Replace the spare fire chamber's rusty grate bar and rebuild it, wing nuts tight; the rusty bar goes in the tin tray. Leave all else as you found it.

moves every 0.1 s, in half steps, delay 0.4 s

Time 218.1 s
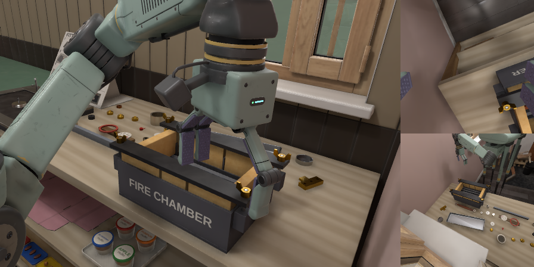C524 R509553331500600500447500585120e455525396

hold
R500494500
R500482500e500482500
R500466500e500464500
R500452500e500452500
R500444500e500450497
R500446500e500452497
R500454500e501456499
R500460500e501460501
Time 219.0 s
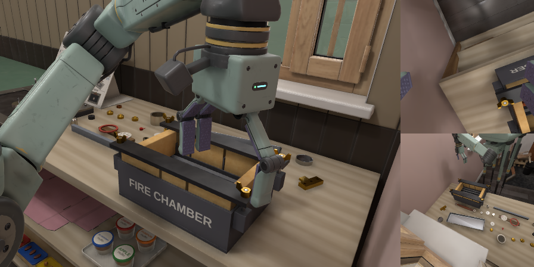C524 R509548331500600500447500585120e455521395

R500462500e501460501
R500470500e499460504
R500484500
hold
R500502500
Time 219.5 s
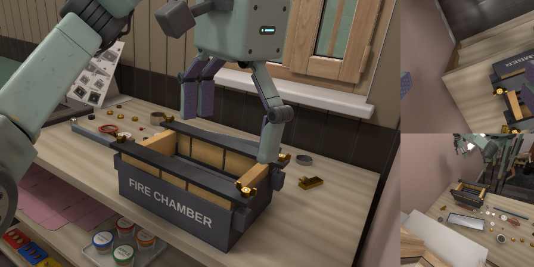C524 R509535331500600500447500585120e455509395

hold
hold
B500500501
B503498508
B509494522
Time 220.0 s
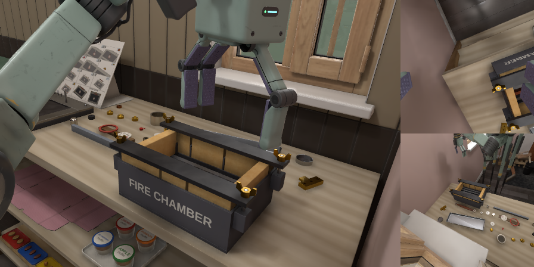C524 R509533331500600500447500585120e454504396

B516490539
B522486554
B527484565
B529482570
B529482571
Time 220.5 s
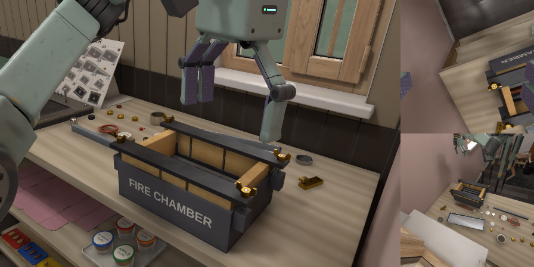C524 R510532336500600500444500583120e454504397

B527483567
B524486560
B520488548
B513492532
B506496516
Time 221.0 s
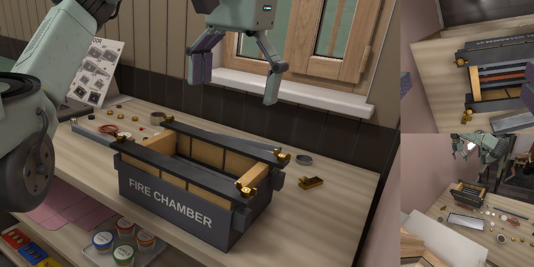C524 R513533366500600500426500568120e444504412

hold
hold
hold
hold
hold
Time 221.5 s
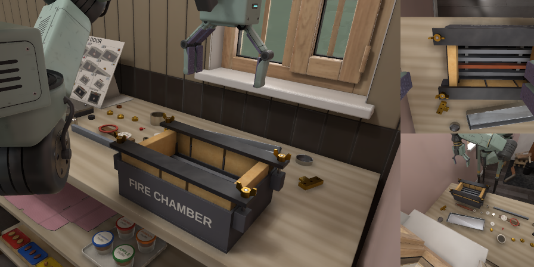C524 R511533382500600500418500558120e436505421

hold
R508512497500500500460
R521530492500500500460
R541556483500500500460
R556578479500500500460e564536519
R566592474500500500460e577546523
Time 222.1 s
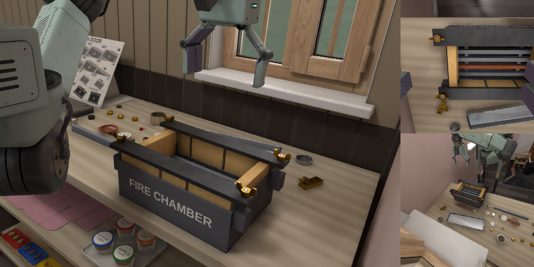C524 R511533382500600500418500558120e436504420

R564588475500500500460
R549568480501500499460
R531544485500500497460
R514520494500500497460
R504506498499500499460
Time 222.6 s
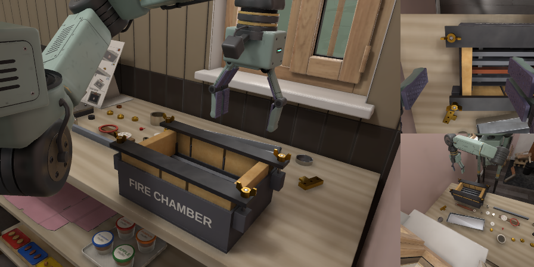C524 R524550377499600500418500558087e448510424

R500500500500500500461
R500500500500500500460
R501498501500500500463
hold
R500500500
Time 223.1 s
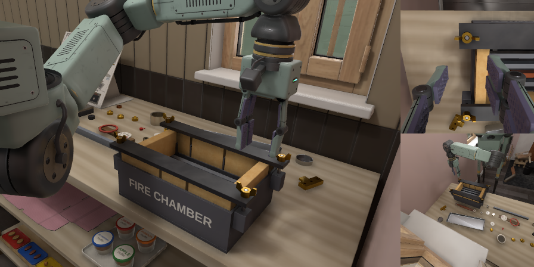C524 R529558375500600500418500558042e455513424

hold
hold
hold
hold
R501516501
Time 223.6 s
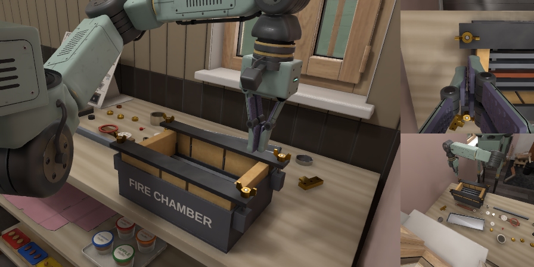C524 R529558375500600500418500558000e455513424

R504536501
R507568501
R506586500
R503580500
R499556501
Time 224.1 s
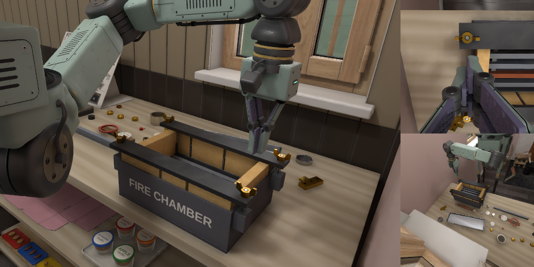C524 R529560375500600500418500558000e455514424

R492526506
R479508508
R462498500
R447498486
R450500472
